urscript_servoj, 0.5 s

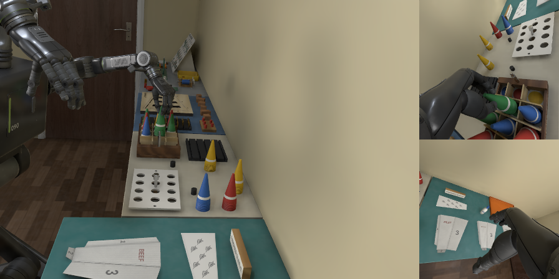R joints 143 62 -82 104 -86 108 -131, 400 -320 435, 0 0 -100, 99 -15 0, 96, tips 15 -12 123, 21 106 124, 4 106 125, -13 107 122, -28 104 102. L joints 136 99 -115 107 103 -68 -22, 408 452 168, 5 -3 -100, -86 50 -5, 12, tips 15 -32 124, 24 -60 125, 6 -58 125, -10 -43 56, -22 -42 51. Torso joints 212. Base. Camera 819 -1018 680, -12 92 -38, 98 17 10
servoj([2.4950, 1.0908, -1.4246, 1.8153, -1.4931, 1.8909, -2.2894]) # right
rq_move(0) # right
set_thumb([0.015, -0.012, 0.123]) # right
set_index([0.021, 0.106, 0.124]) # right
set_middle([0.004, 0.106, 0.125]) # right
set_ring([-0.013, 0.107, 0.122]) # right
set_little([-0.028, 0.104, 0.102]) # right
servoj([2.3789, 1.7256, -2.0038, 1.8697, 1.7990, -1.1805, -0.3829]) # left
rq_move(224) # left
set_thumb([0.015, -0.032, 0.124]) # left
set_index([0.024, -0.060, 0.125]) # left
set_middle([0.006, -0.058, 0.125]) # left
set_ring([-0.010, -0.043, 0.056]) # left
set_little([-0.022, -0.042, 0.051]) # left
set_torso([0.212])
set_base([0.000, 0.000, 0.0000])

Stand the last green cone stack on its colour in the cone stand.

servoj([2.4946, 1.0892, -1.4250, 1.8142, -1.4935, 1.8906, -2.2891]) # right
servoj([2.3675, 1.7315, -2.0126, 1.8742, 1.7948, -1.1630, -0.3884]) # left
rq_move(255) # left
set_thumb([0.016, -0.044, 0.120]) # left
set_index([0.022, -0.054, 0.123]) # left
set_middle([0.006, -0.053, 0.123]) # left
set_ring([-0.010, -0.043, 0.055]) # left
set_little([-0.021, -0.041, 0.052]) # left
